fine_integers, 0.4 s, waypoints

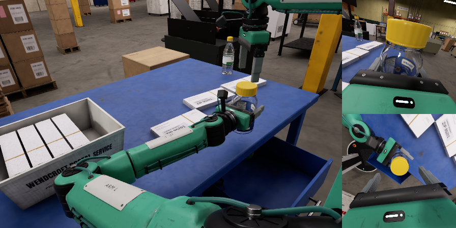R 636 147 1143, 0 0 -100, 99 12 0, 110. L 663 123 1010, 76 -65 0, -65 -76 1, 77. Camera -37 312 1392, 85 10 -51, 9 -99 -5
63620,14736,114306,-20856,-23415,7,11000,66279,12332,100956,18091,-6651,18025,7742

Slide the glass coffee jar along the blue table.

63646,14738,114353,-20867,-23419,-42,11000,66295,12216,101067,18118,-6757,17957,6731
